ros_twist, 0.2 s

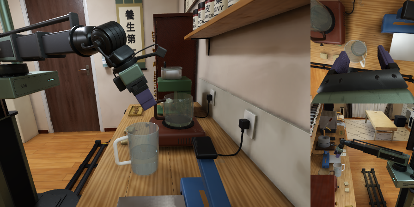R 716 -347 262, 43 14 -89, 24 -97 -4, 75. Camera 748 -807 379, -1 96 -28, 100 0 -3

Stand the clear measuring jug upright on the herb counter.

finished: true
